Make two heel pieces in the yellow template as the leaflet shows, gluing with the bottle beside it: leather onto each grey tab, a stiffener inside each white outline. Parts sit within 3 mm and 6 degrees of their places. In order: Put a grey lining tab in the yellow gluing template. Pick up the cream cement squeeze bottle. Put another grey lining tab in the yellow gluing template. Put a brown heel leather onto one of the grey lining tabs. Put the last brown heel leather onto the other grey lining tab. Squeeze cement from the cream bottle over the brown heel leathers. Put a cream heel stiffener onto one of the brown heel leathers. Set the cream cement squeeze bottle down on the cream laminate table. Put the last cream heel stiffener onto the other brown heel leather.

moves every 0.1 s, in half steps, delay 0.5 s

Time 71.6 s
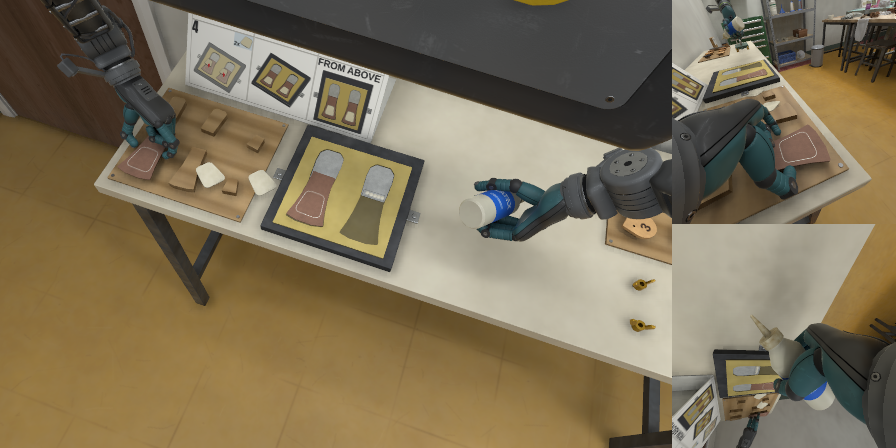C562 R566664353418524552496588453012t516532623i521558623m504560623r488563621e632562286 L418695391485591462407501537036t515488612i515418613m506457574r490460566e421575384

hold
Lt501495495i501505495
hold
Li501504496
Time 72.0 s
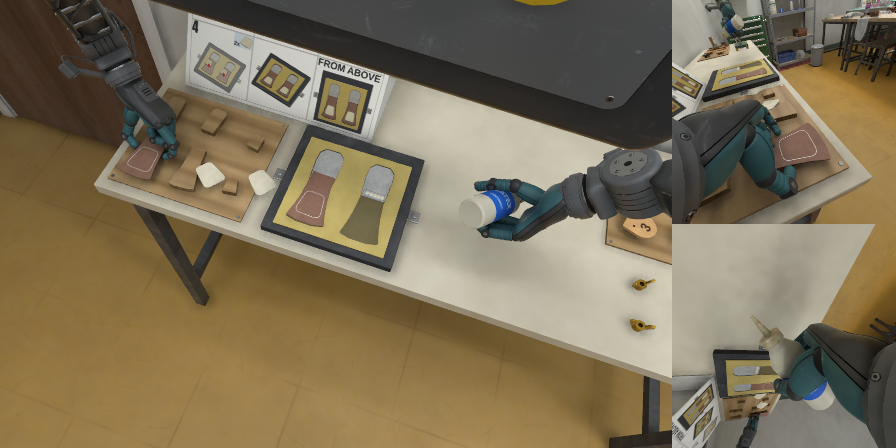C562 R566664353418524552496588453012t516532623i521558623m504560623r488563621e632562286 L418695391485591462407500537036t515488612i515418613m506457574r490460566e423576385

Lt501496498i501503499
hold
Lt500497499i500503499m500500499r500500499
Lm500500497r500500497
hold
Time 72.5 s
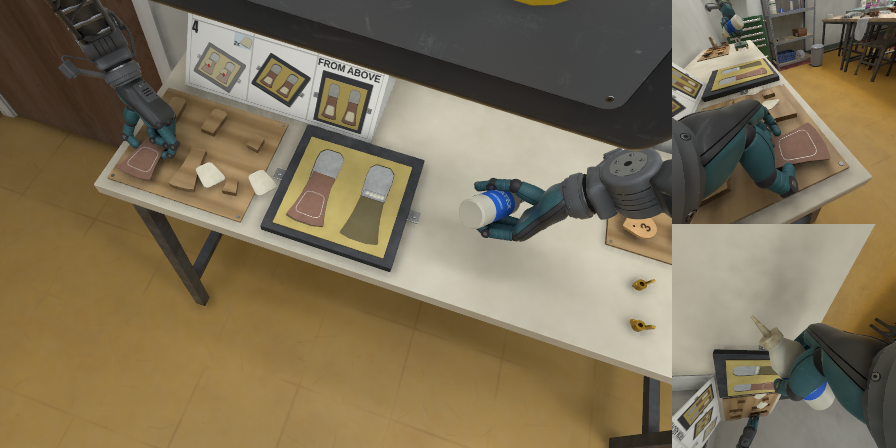C562 R566664353418524552496588453012t516532623i521558623m504560623r488563621e632562286 L418695391485591462407500537030t516484608i516422609m506457574r490460566e423576385

Lm500500497r500500497
Lm500500497r500499497
hold
hold
